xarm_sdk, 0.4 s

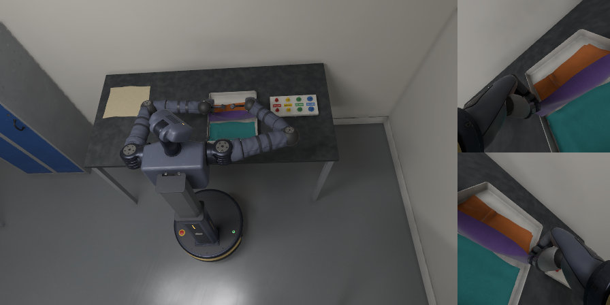R 494 -351 127, 0 0 -100, 100 -1 0, 0, tips 13 39 125, 17 52 126, 6 45 63, -10 43 56, -22 42 51. L 496 -125 129, 0 0 -100, -100 1 0, 0, tips 15 -39 125, 17 -52 126, 7 -45 63, -10 -43 56, -22 -42 51. Base. Camera -628 -376 1734, 46 8 -88, 0 -100 -9
right.set_servo_cartesian([494.2, -350.9, 127.1, 179.8, 0.0, 89.3])
right.set_gripper_position(0)
right.move_thumb(13.1, 39.2, 124.6)
right.move_index(16.7, 51.6, 125.7)
right.move_middle(6.5, 44.9, 62.7)
right.move_ring(-9.7, 42.7, 55.6)
right.move_little(-22.1, 41.5, 51.0)
left.set_servo_cartesian([495.6, -125.5, 129.1, 180.0, -0.1, -90.8])
left.set_gripper_position(0)
left.move_thumb(15.1, -38.6, 125.1)
left.move_index(16.8, -52.3, 125.9)
left.move_middle(6.6, -44.7, 62.8)
left.move_ring(-10.0, -43.4, 55.7)
left.move_little(-21.9, -41.9, 51.0)
base.move(0.0, 0.0, 0.0)

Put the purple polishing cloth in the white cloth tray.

right.set_servo_cartesian([475.3, -350.5, 110.8, 179.9, 0.0, 89.3])
right.move_thumb(16.8, 56.1, 118.3)
right.move_index(19.4, 35.8, 119.0)
right.move_middle(6.5, 44.7, 63.3)
right.move_ring(-9.9, 42.2, 56.0)
right.move_little(-21.7, 41.5, 51.3)
left.set_servo_cartesian([476.0, -125.1, 112.6, 179.9, 0.0, -90.8])
left.move_thumb(16.4, -55.9, 118.7)
left.move_index(19.5, -35.1, 119.1)
left.move_middle(6.6, -44.5, 63.5)
left.move_ring(-10.2, -43.7, 55.4)
left.move_little(-21.5, -41.9, 51.0)
